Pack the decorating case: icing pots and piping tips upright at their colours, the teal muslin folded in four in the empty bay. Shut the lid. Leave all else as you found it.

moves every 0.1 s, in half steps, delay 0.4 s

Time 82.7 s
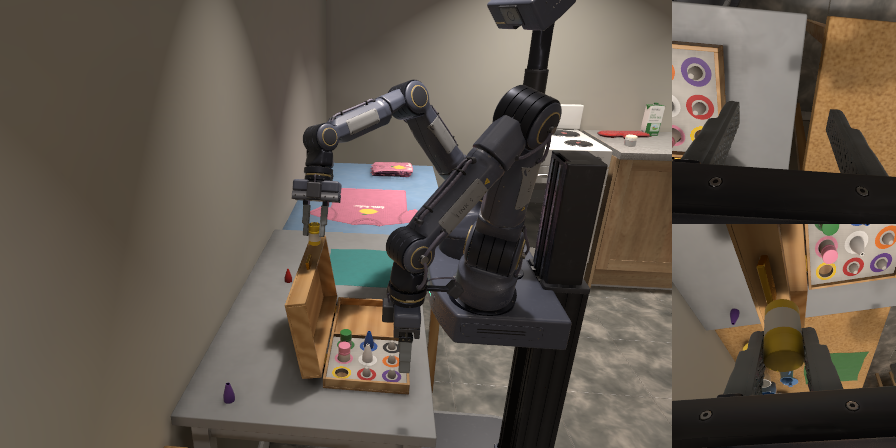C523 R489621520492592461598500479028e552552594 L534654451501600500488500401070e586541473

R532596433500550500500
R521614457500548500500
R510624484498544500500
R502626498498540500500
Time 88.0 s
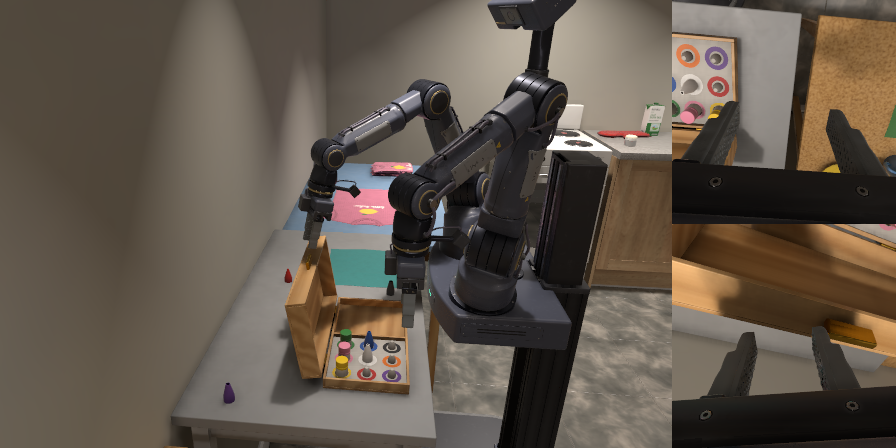C523 R483635544480598493528499404044e561549581 L534629451501600500488500401070e594536488

R459528625504510488500
R463546617506510488500
R469566605506508488500
R474590587504506492500
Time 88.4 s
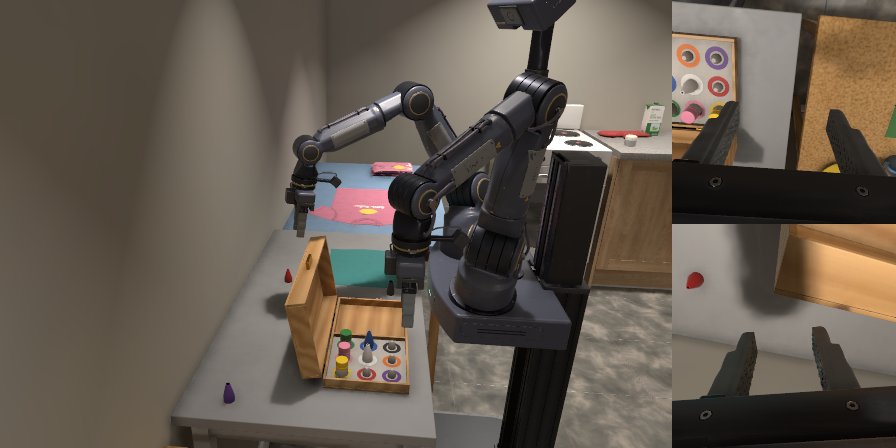C523 R475639571489599496522499403044e552552592 L534629451501600500488500401070e594536488

R482608561
R491618534500500500500
R496620518
R500598506
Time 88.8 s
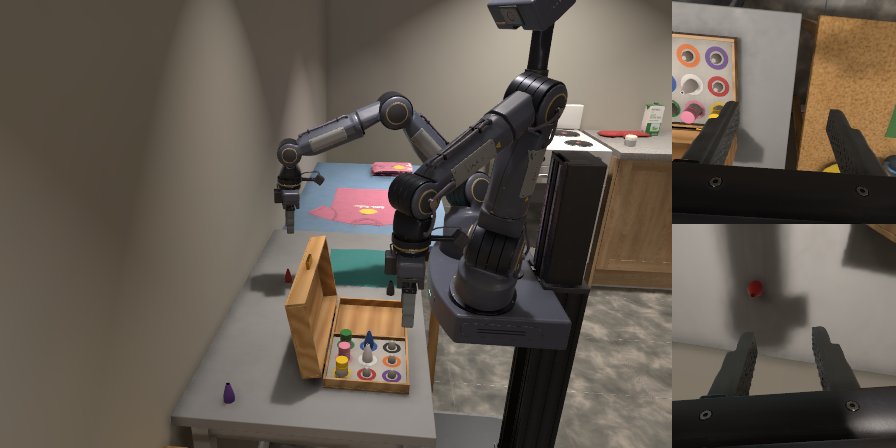C523 R467649596499600500516500401044e540561600 L534629451501600500488500401070e594536488

R502570502e478538491
R502534500
hold
hold
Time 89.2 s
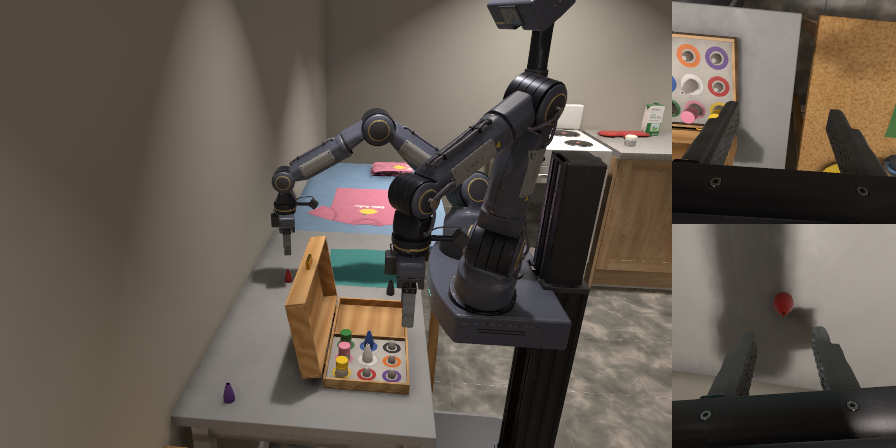C523 R464673605501600500515500401044e531573604 L534629451501600500488500401070e594536488

hold
R502520498
R502540498
R502552500
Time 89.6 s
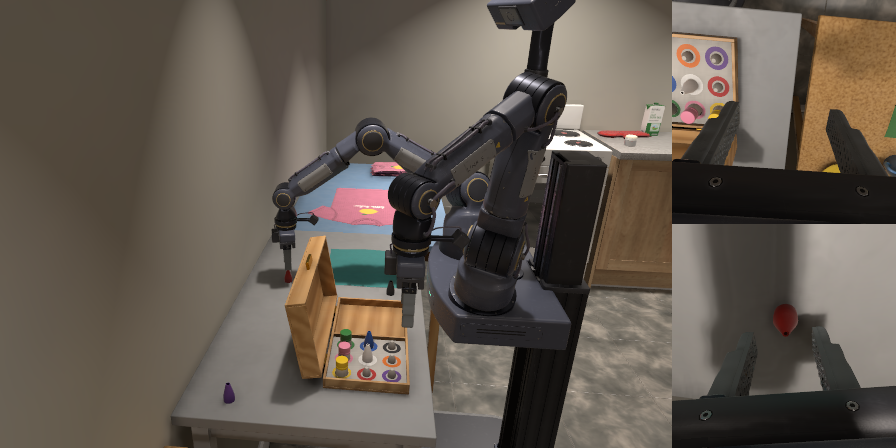C523 R464683605500600500515500401044e528578603 L534629451501600500488500401070e594536488

R500546500
R502538500
R504528500
R502514502
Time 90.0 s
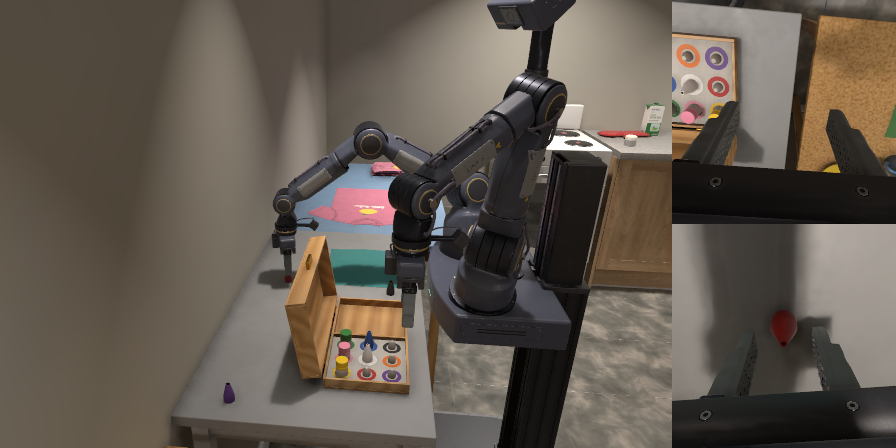C523 R464688604500600500515500401044e526581602 L534629451501600500488500401070e594536488

hold
hold
R502498500500500500476
hold
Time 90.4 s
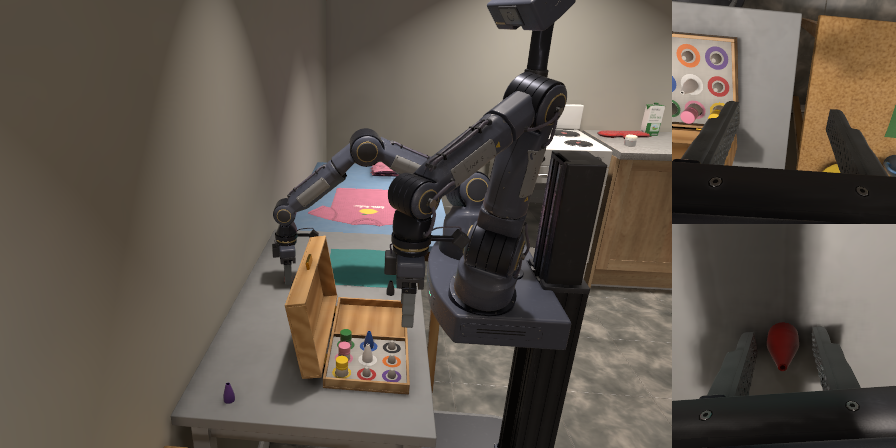C523 R464696604500600500515500401044e524586602 L534629451501600500488500401070e594536488

hold
R502498502
hold
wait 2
R502498500500500500495
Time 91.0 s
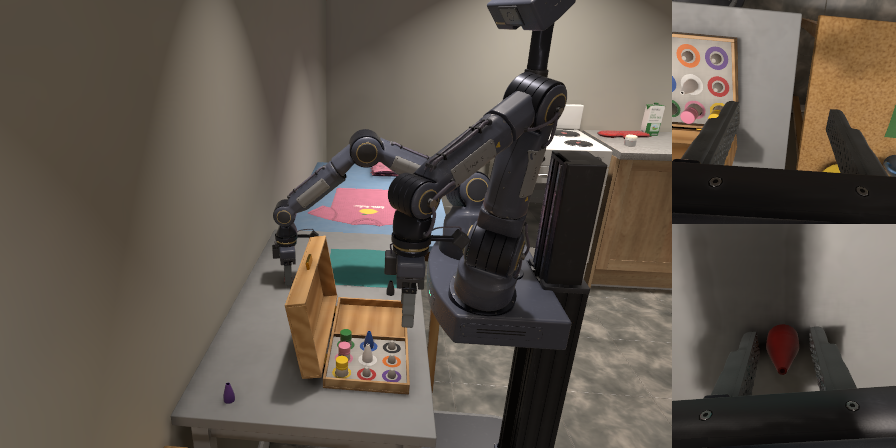C523 R464696604500600500515500401033e524587602 L534629451501600500488500401070e594536488

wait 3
R502474502
R502444502
R502408502500498502500
R504386500500496500500
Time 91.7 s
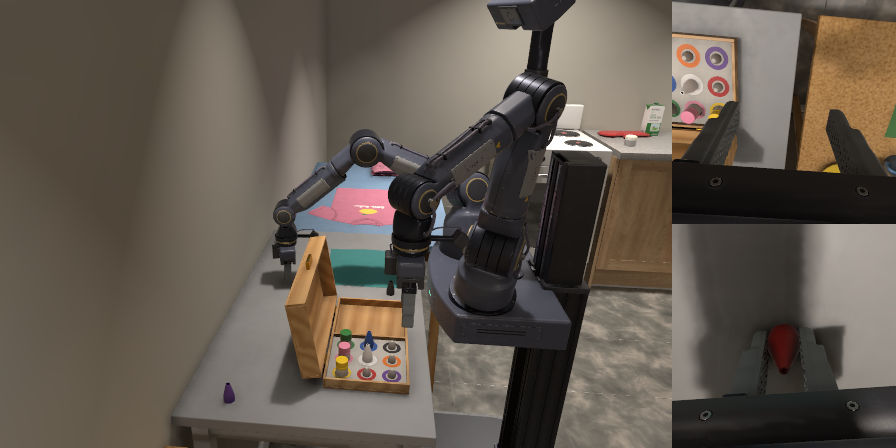C523 R464696604501600500515500401023e524587602 L534629451501600500488500401070e594536488

R512374500500496500500
R526376497500494500500
R558392492500494500500
R590412488500494498500
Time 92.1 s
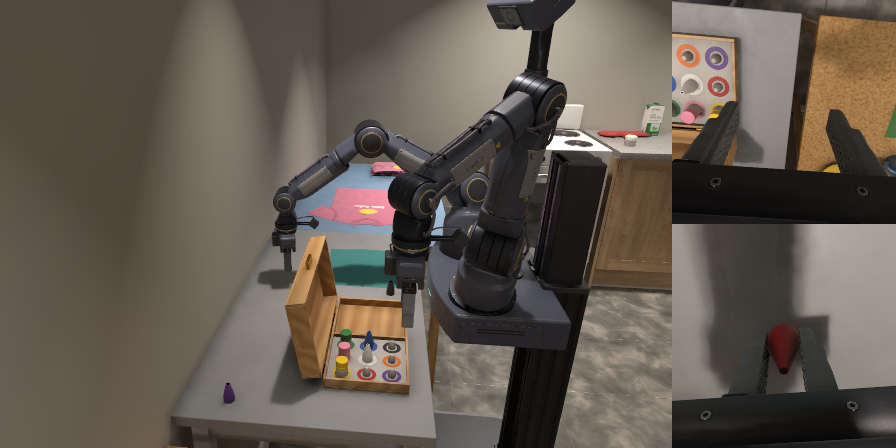C523 R464682604500600500516500401023e527580603 L534629451501600500488500401070e594536488

R611442475500496498500
R617464459500494498500e584430490
R604480431500494498500
R588484406500494500500
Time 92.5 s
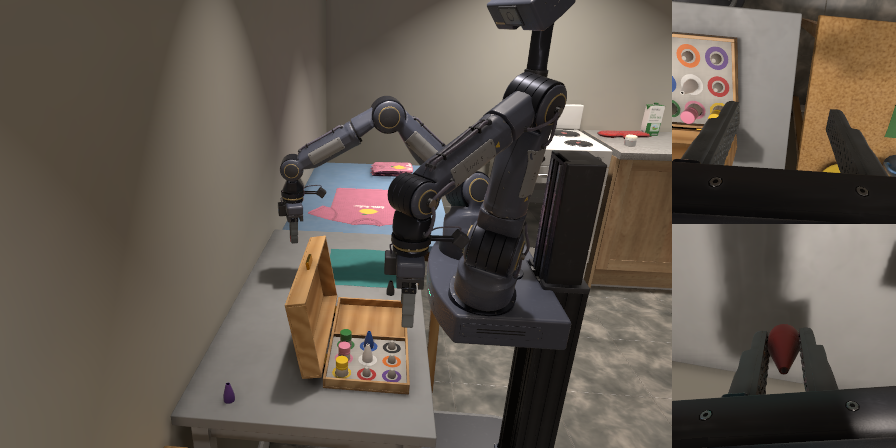C523 R472658603499600500520500402023e539563604 L534629451501600500488500401070e594536488

R567486388
R551488377500496500500
R537492375500496498500
R531492371500496498500
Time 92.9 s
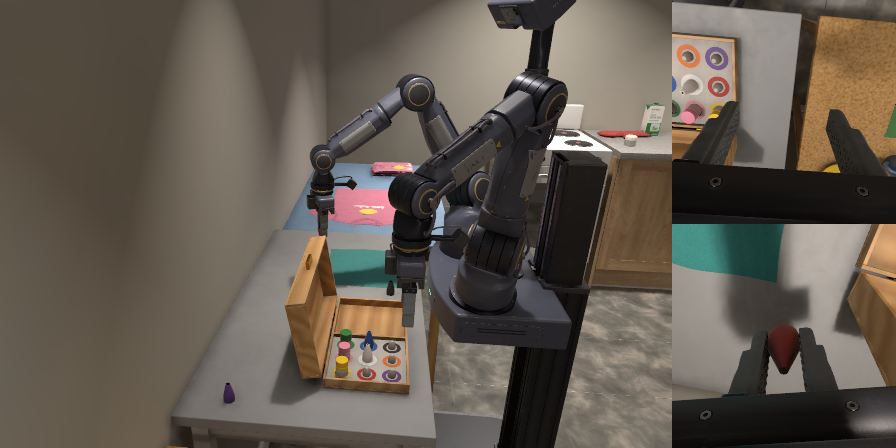C523 R494651591500600500523500403023e556548602 L534629451501600500489500401070e594536488

R529492369498496500500
R529492371498496500500
R529492371498496500500
R531492369500494500500e512524424
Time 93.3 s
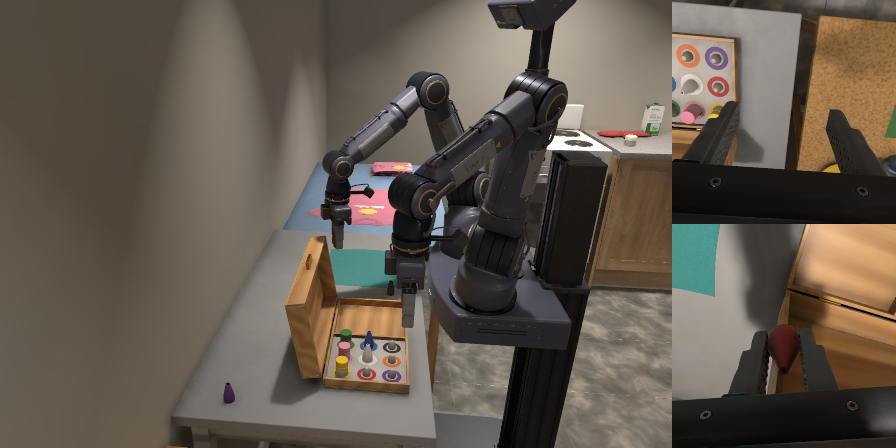C523 R504649565500600501526501404023e563545592 L534629451501600500488500401070e594536488

R529492373
R529492369498496500500
R529494371498496500500
R527500375498494500500
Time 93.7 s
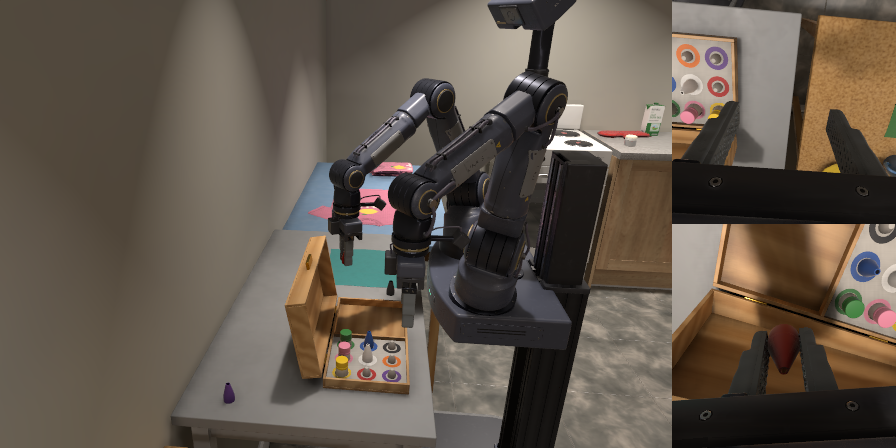C523 R509647538500600500529500404023e564548578 L534629451501600500488500401070e594536488

R527522379498494500500
R525548387500494502500
R522582411500494502500
R514606440498494500500
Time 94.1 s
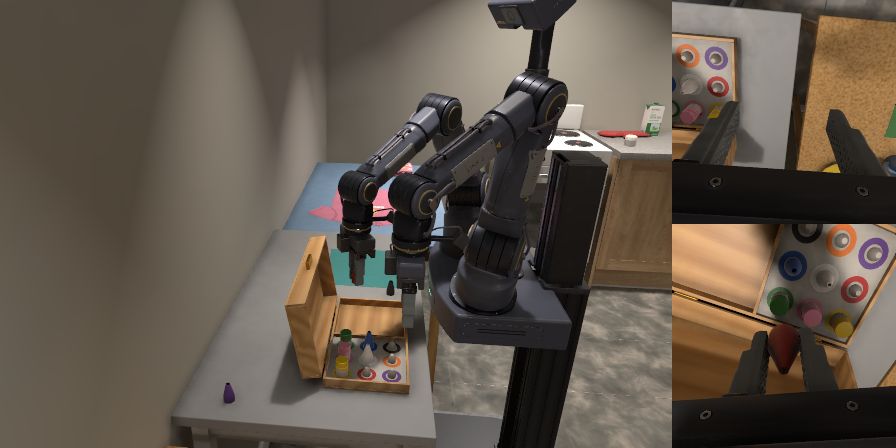C523 R514646510501600501532501405023e566555562 L534629451501600500488500401070e594536488

R507620470498494500500
R504622490498496500500
R500598500
R500570504498498500500
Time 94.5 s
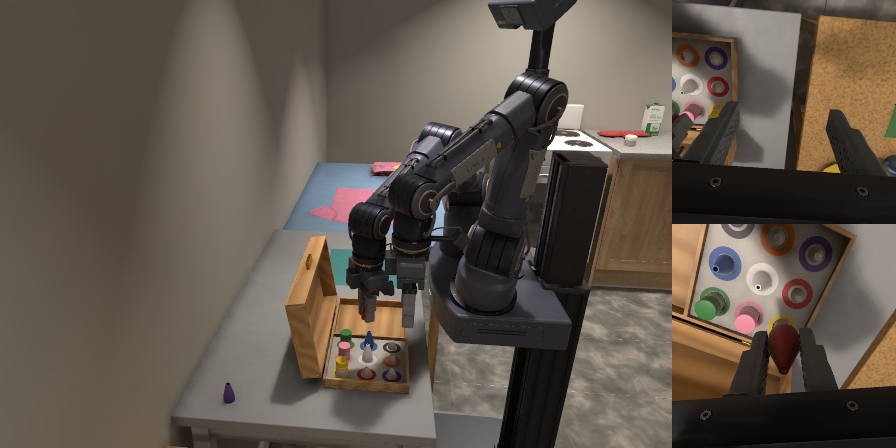C523 R519659488500600501537501407023e564570547 L534629451501600500488500401070e594536488

R502536502
hold
hold
hold
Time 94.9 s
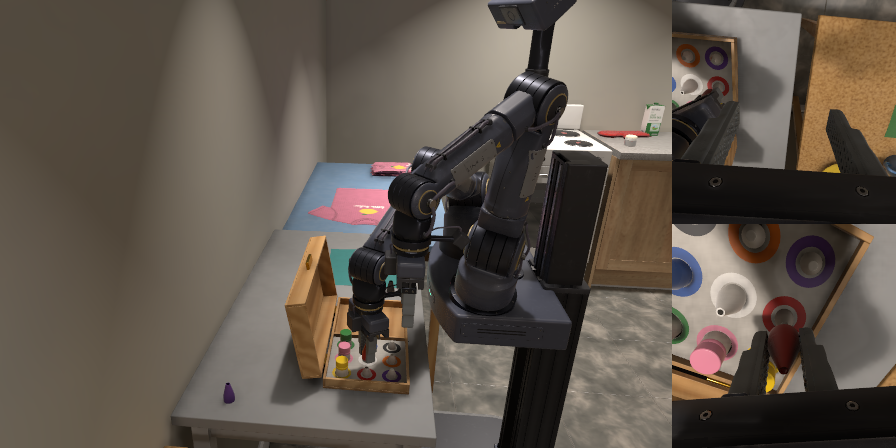C523 R519682485501600501539500408023e561584540 L534629451501600500488500401070e594536488

R500506502
R500516502
R502522502
R502520502
R502518502
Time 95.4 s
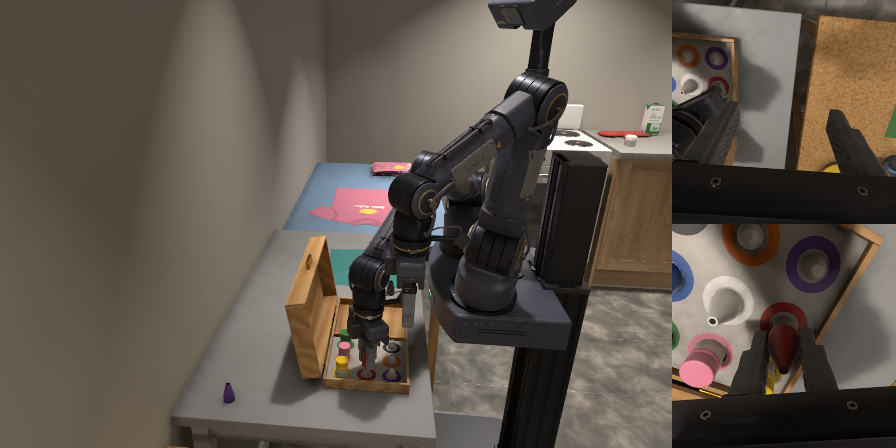C523 R519685485500600500540500408023e560586539 L534629451501600500488500401070e594536488

R502518502
R502512502
hold
hold
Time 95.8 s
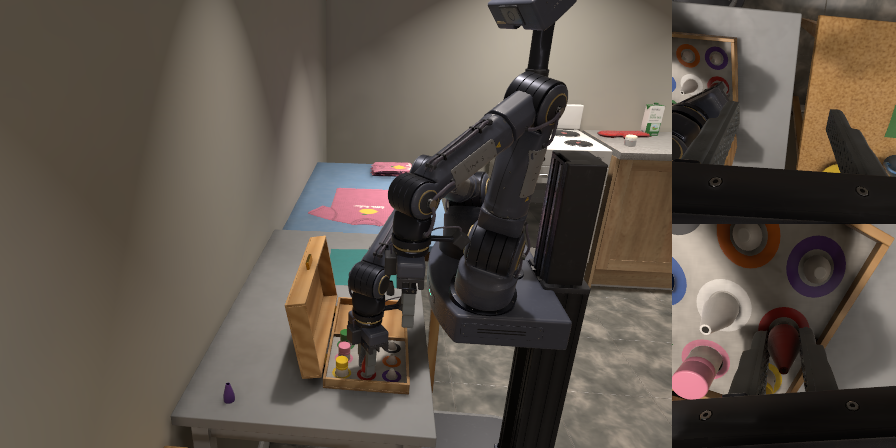C523 R519689485500600500540500408023e559589538 L534629451501600500488500401070e594536488

R502498502500500500510
R502498502500500500509
hold
hold
R502494502
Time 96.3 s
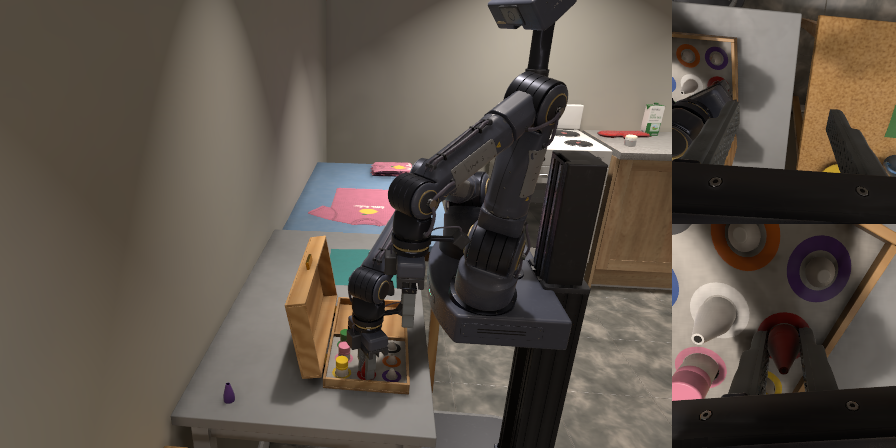C523 R519692485500600500540500408023e559590538 L534629451501600500488500401070e594536488

R502472502
R502446502
R502420502e518458510
R504410510500500500511
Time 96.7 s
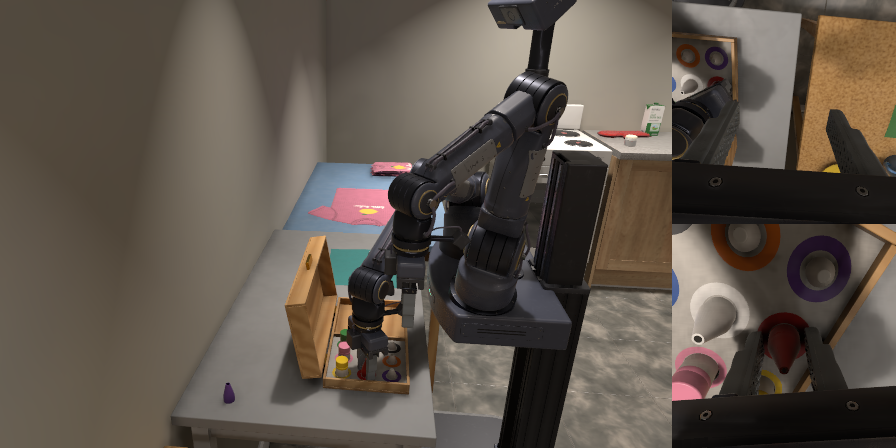C523 R519692485501600500540500408032e559590538 L534629451501600500488500401070e594536488

R521422545504500494500
R538448589506500488500
R549476615506500486500
R553498623506500488500
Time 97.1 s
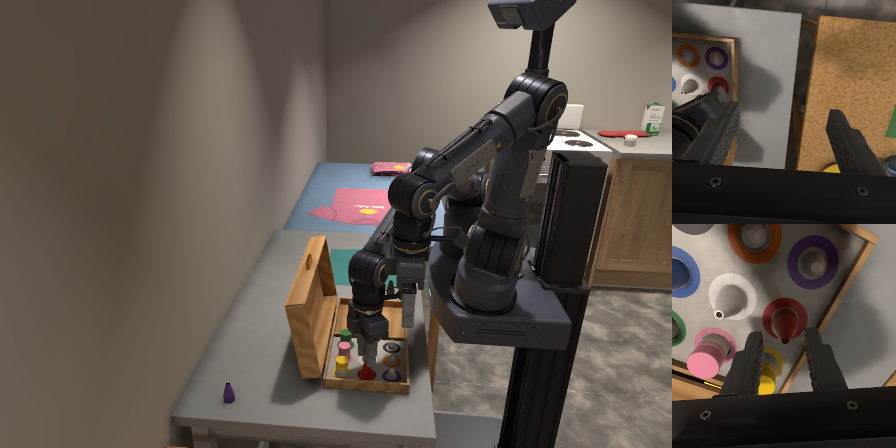C523 R519679486500600500540500408032e561584540 L534629451501600500488500401070e594536488

R553514623508500488500
R553518625508500486500
R553518627508500486500
R555518627508500486500
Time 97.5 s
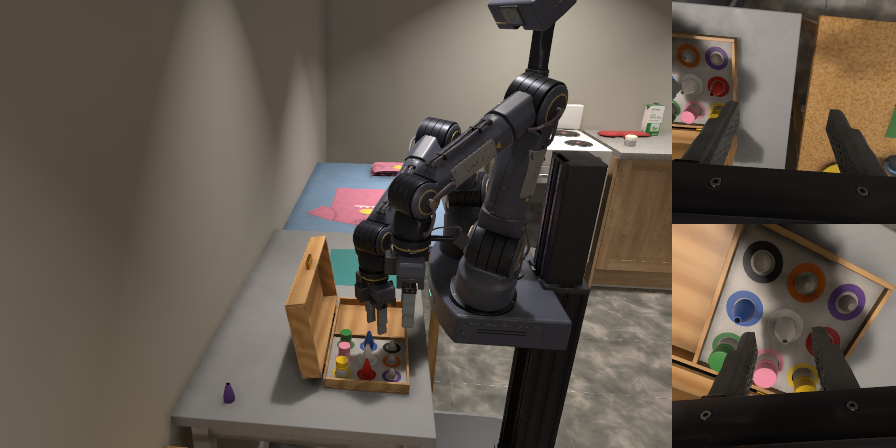C523 R527670504508600503539500408043e564568550 L534629451501600500488500401070e594536488

R555518625508500486500
R553518623508500486500
R551518621508500486500e487486540
R553518623508500484500e483490540
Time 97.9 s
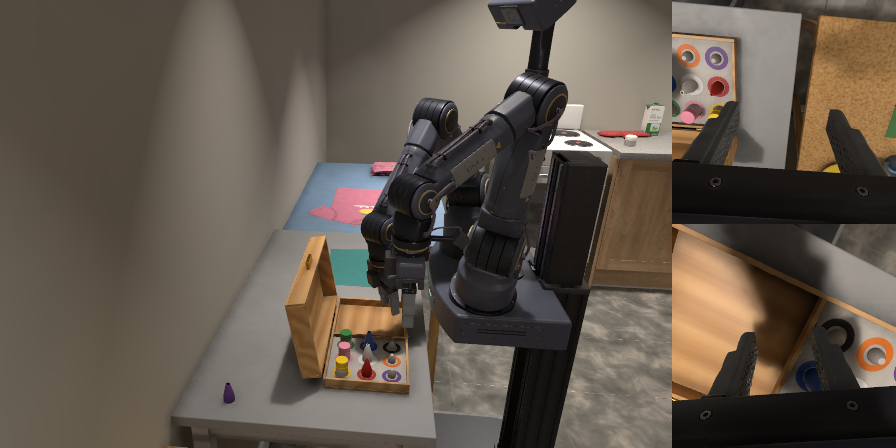C523 R538674530518598508539500408043e563558561 L534629451501600500488500401070e594536488

R553518623506500486500e479494541
R549516615506500486500
R540512591506498490500
R528508563504498492500
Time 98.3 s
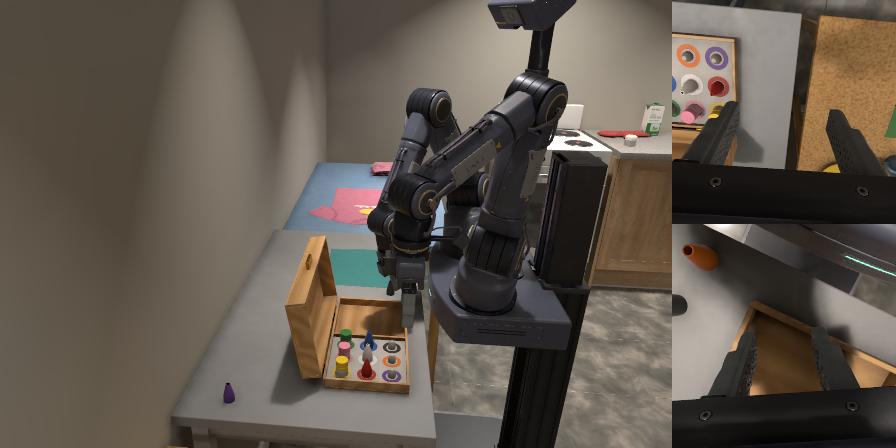C523 R549678555528595512539500408043e561553572 L534629451501600500488500401070e594536488

R517504536
hold
hold
hold
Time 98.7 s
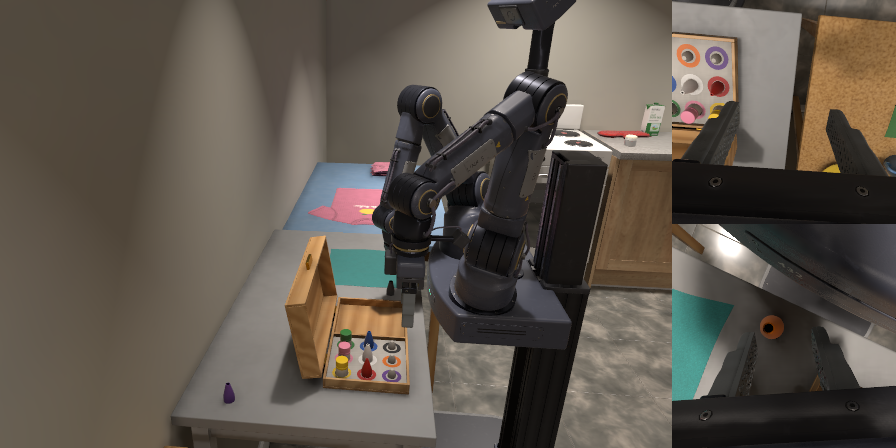C523 R559681577536592516540500408043e556552580 L534629451501600500488500401070e594536488

hold
hold
R500500502
hold
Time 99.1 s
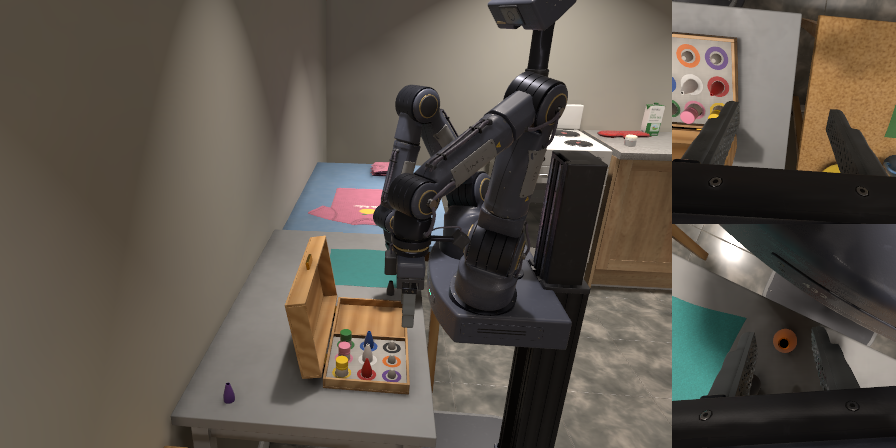C523 R560681579538591516540500408043e555552582 L534629451501600500488500401070e594536488

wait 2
R502520502
R502542502
R502552502
R502548502
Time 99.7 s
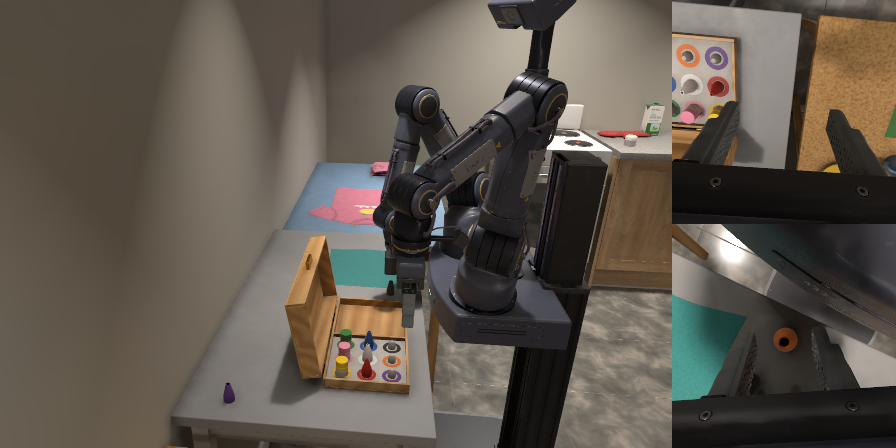C523 R560682579538591516540500408043e555553581 L534629451501600500488500401070e594536488

R502538502
R502530500
R502516500
hold
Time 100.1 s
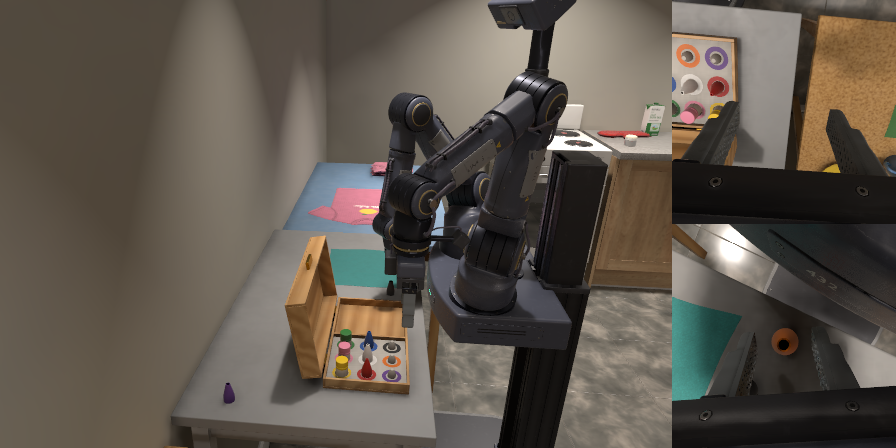C523 R560689579538591516540500408043e549558578 L534629451501600500488500401070e594536488

hold
R502498502500500500476
hold
hold
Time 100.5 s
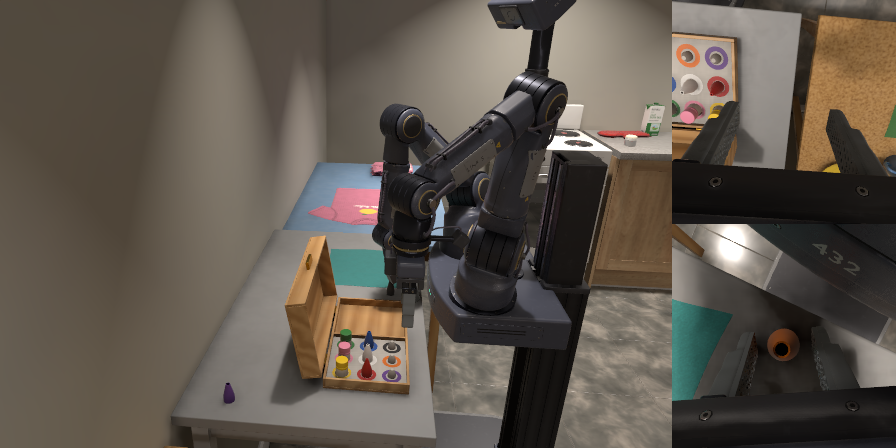C523 R560695579538591516540500408043e545564575 L534629451501600500488500401070e594536488

hold
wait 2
R502500502
hold
R502500502500500500494
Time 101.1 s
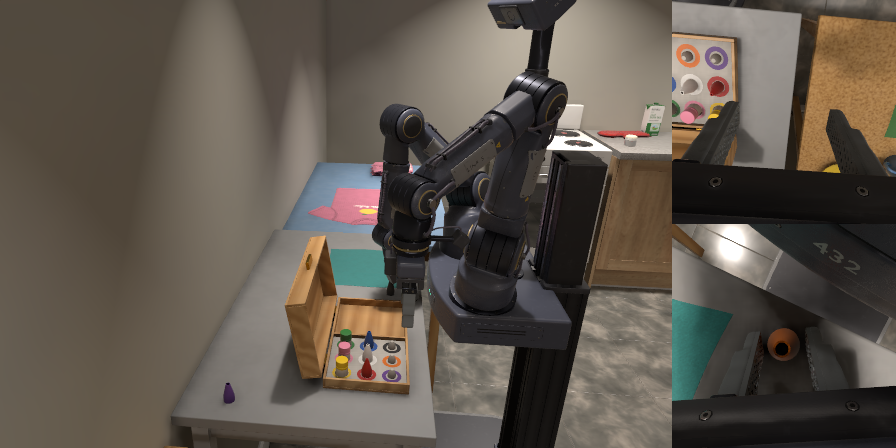C523 R560695579538591516540500408027e545564576 L534629451501600500488500401070e594536488

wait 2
R502474502
R500448498
R495428476500500502500
R489422450
R478436417
R469454391
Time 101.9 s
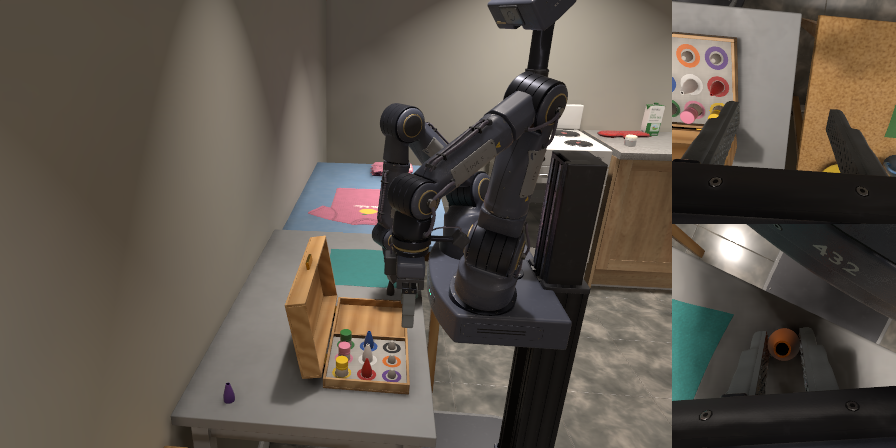C523 R560693579538591516540500408024e546562576 L534629451501600500488500401070e594536488

R467470377
R467478377
R467482379e504532442
R467482377
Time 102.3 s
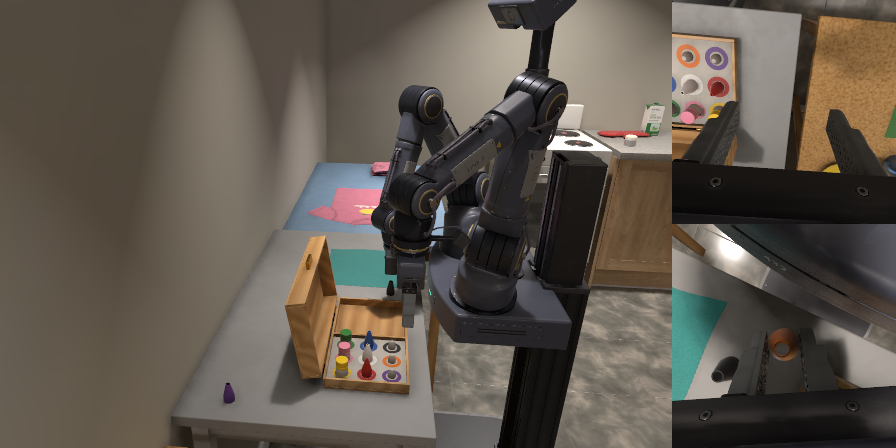C523 R557679570537592517540500408024e558552578 L534629451501600500489500401070e594536488

R469480377
R467482377
R467490375
R467502379
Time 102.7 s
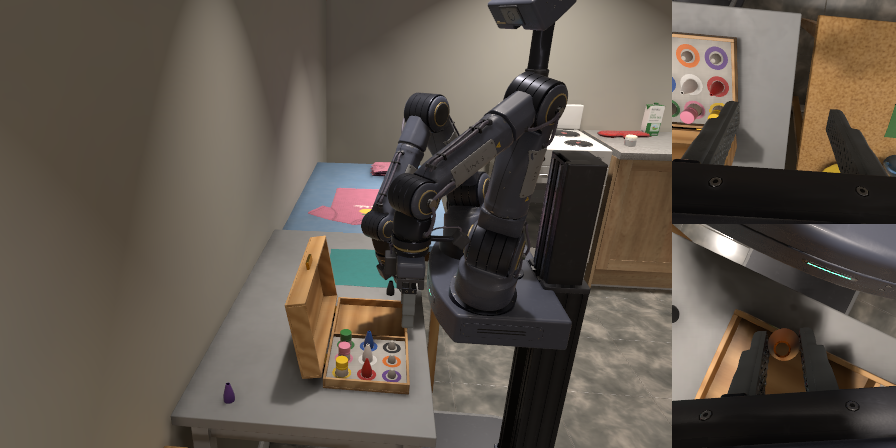C523 R549673543537591517540501408024e559556567 L534629451501600500488500401070e594536488

R471530391
R476556409
R485566444
R493558478
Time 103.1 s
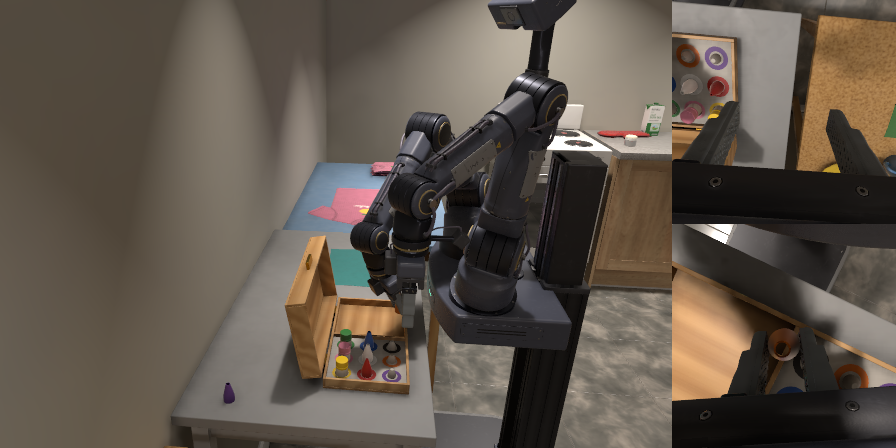C523 R542670517537591517540501408024e558567555 L534629451501600500488500401070e594536488

R498536496
hold
hold
hold
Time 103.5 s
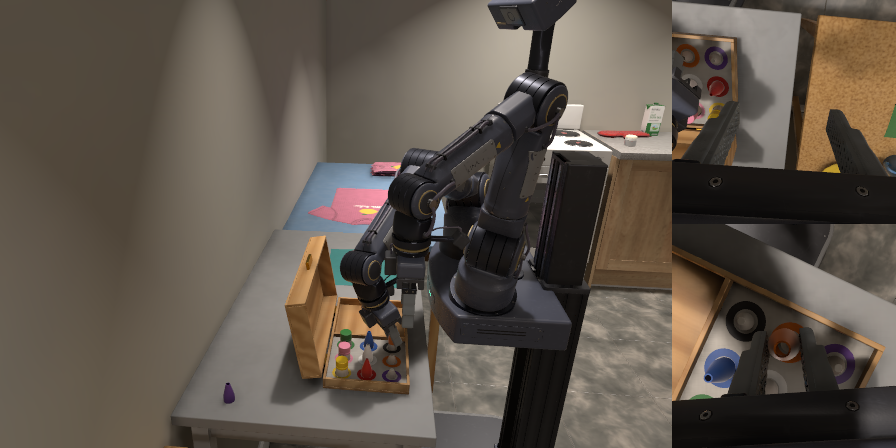C523 R536679498538591517540501409024e554586543 L534629451501600500488500401070e594536488

hold
R502508504
R502518504
R502522504
R502520502
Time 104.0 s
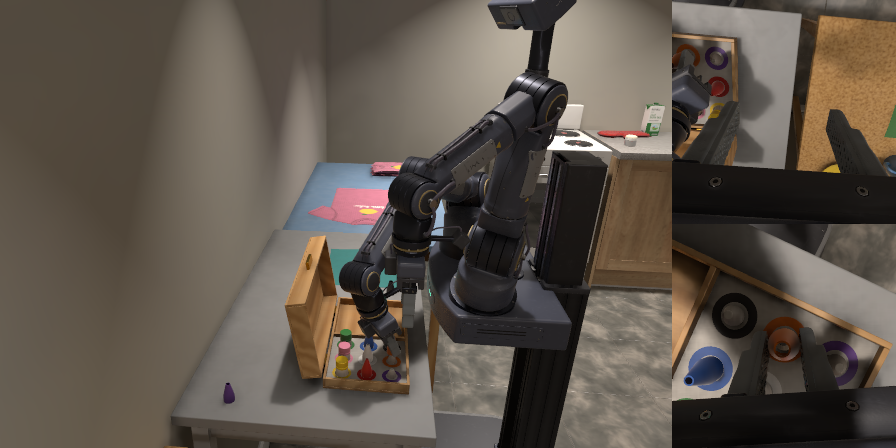C523 R536684497537591517540500408024e554590542 L534629451501600500488500401070e594536488

R502520502
R502518502
R502512502
hold
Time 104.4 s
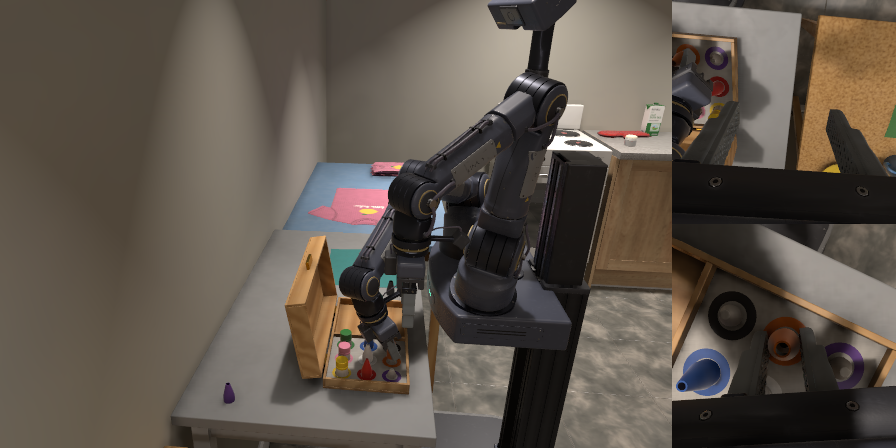C523 R536687497537591517540500408024e553591542 L534629451501600500488500401070e594536488

hold
R502500502500500500510
R502500502500500500509
hold
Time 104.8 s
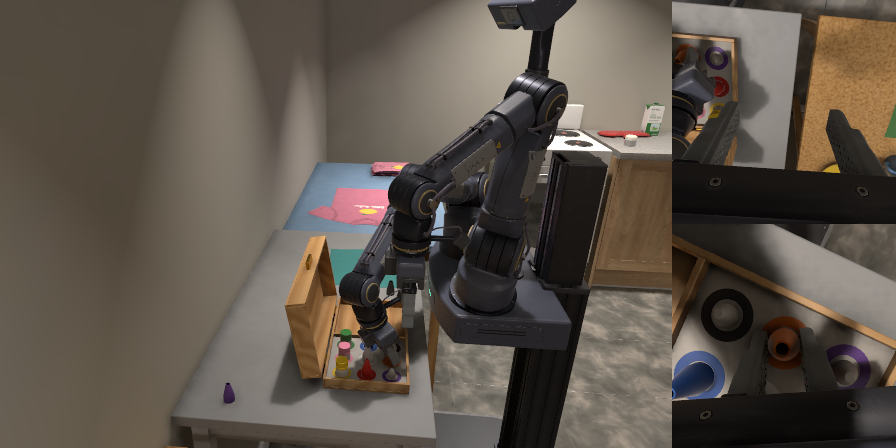C523 R536691497537591517540500408024e553594541 L534629451501600500488500401070e594536488

hold
hold
hold
hold
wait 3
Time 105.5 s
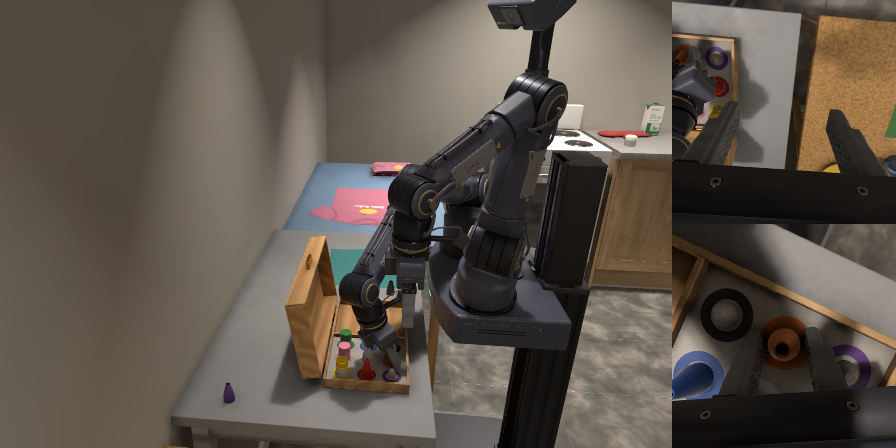C523 R536691498537591517540500408033e552594541 L534629451501600500488500401070e594536488

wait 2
R502484502
R502460502
R502436506500500502537 L486504504500500500474
R502420514498500502500 L458516511
R501424542496500506500e521416531 L424530516
R498440582496500510500 L401540521
R499456612496500512500 L387546525
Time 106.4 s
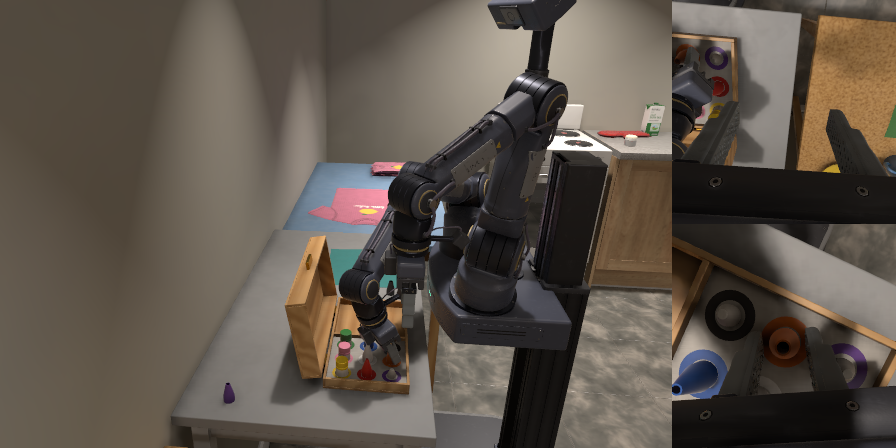C523 R536687498537591517540500408033e553592542 L534629451501600500488500401070e594536488

R499466624494500512500 L381548527e411562396
R501470630494500512500 L377548527
R501474630496500512500 L379548523
R499476630496500514500 L379548525
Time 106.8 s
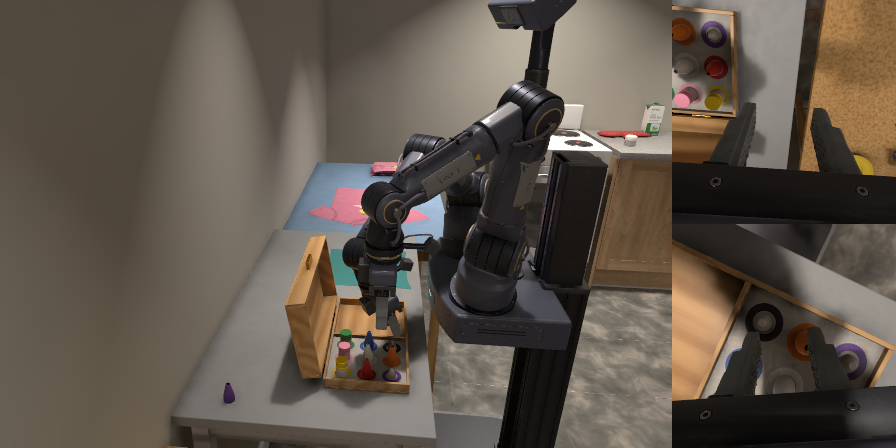C523 R536673506533593515540500408044e557574549 L520635454501600500488500401044e586540474

R499476628494500514500 L379548525
R499476630494500514500 L379548525
R499476626494500514500 L383548523e394586507
R501476624496500514500 L385552521e397590521
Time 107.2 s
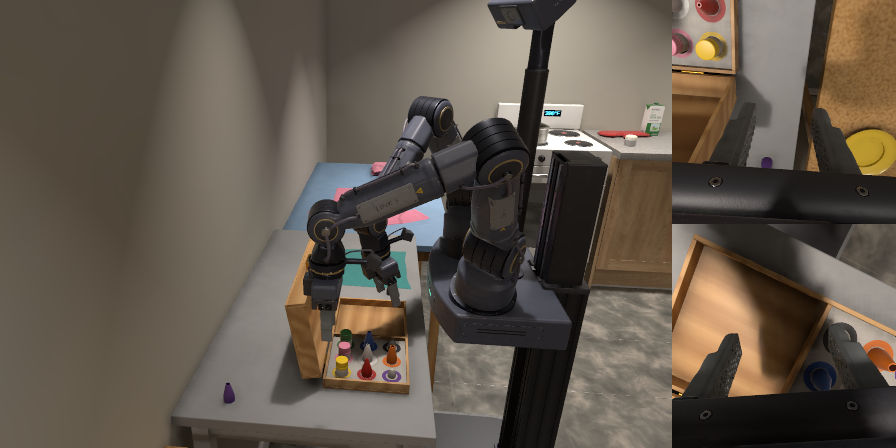C523 R536666532525596511540500408070e562555566 L494645459501600500489501401044e565555456

R501476628496500514500 L385560523e397598535
R499476626494500512500 L395570521e405602545
R499476622494500512500 L412584516e419606546
R499480606496500512500 L440586512
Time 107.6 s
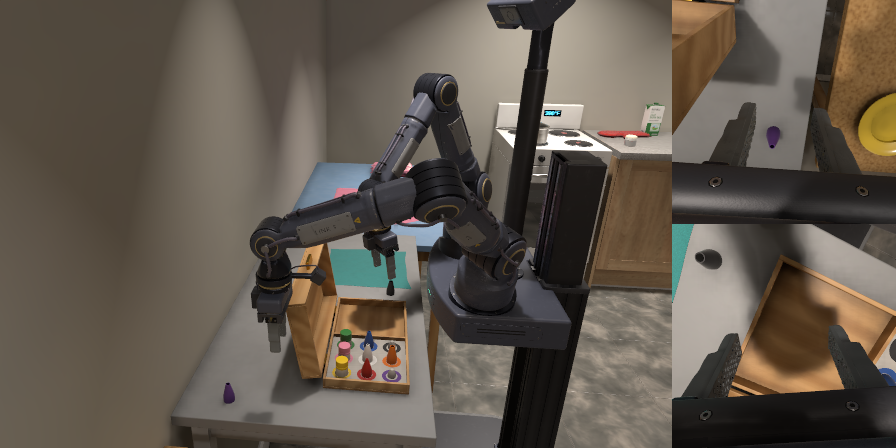C523 R535661559514599506540500408070e568544586 L469656464502600500489500401044e542571455

R500486580498500508500 L470572505
R501490552500500506500 L488548500
L498520498
R500498506
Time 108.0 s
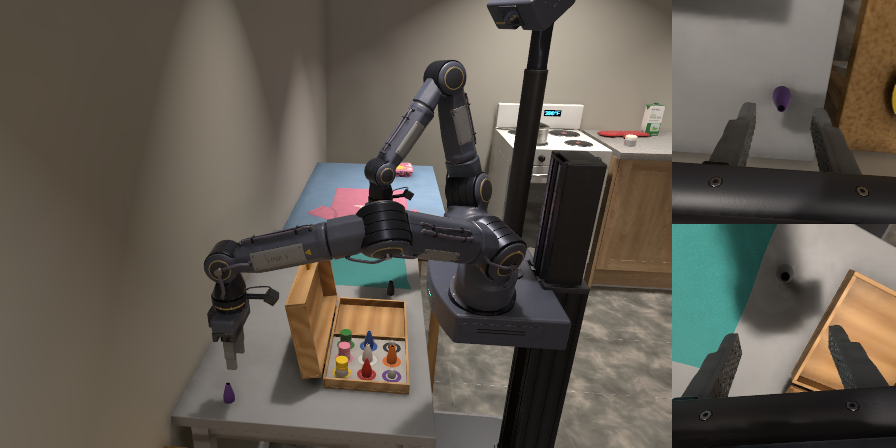C523 R535657585505600501540499408070e578538607 L446671469502600501489501401044e521593464

hold
hold
hold
L504520500
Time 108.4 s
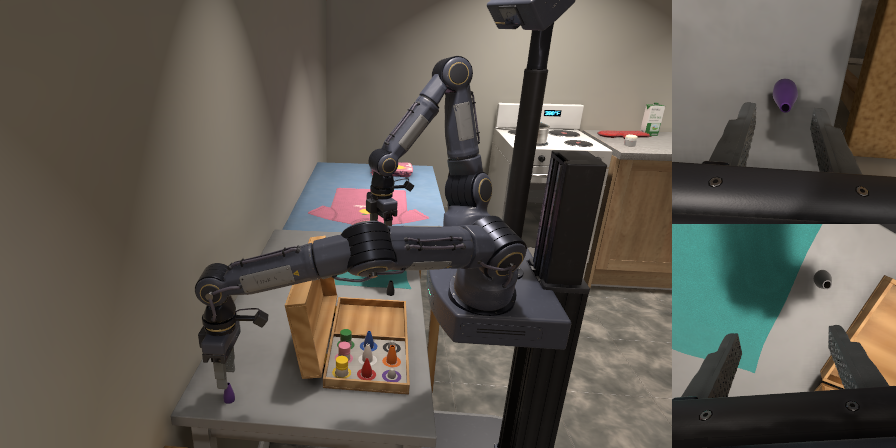C523 R536655597500600500540500408070e584537616 L442683470501600500489500401044e517602467

L504540500
L504552500
L502546500
L502538502
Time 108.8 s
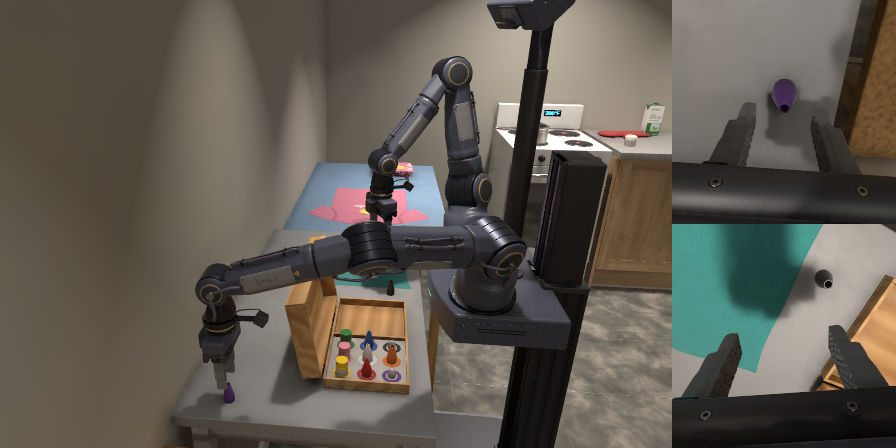C523 R535655597500600500540500408070e584537615 L442683470501600500489500401044e517602467

L502528502
L502512502
hold
hold
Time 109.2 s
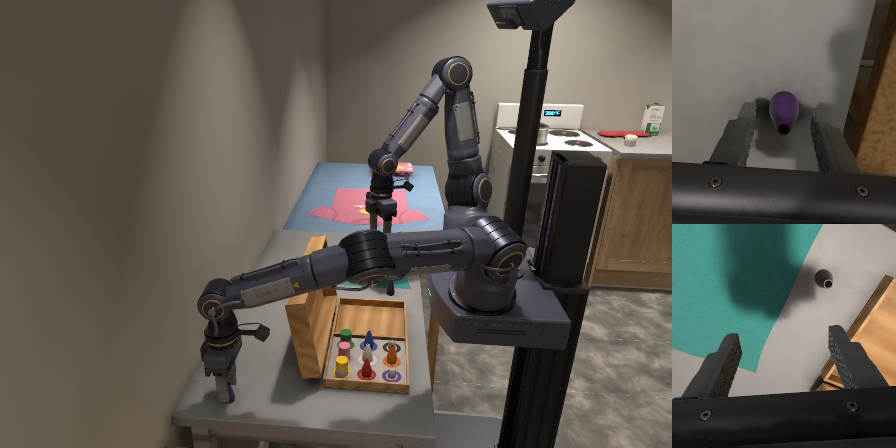C523 R535655597500600501540500408070e584537615 L442692470501600500489500401044e516607467

L502498500500500502476
R502498502
hold
hold
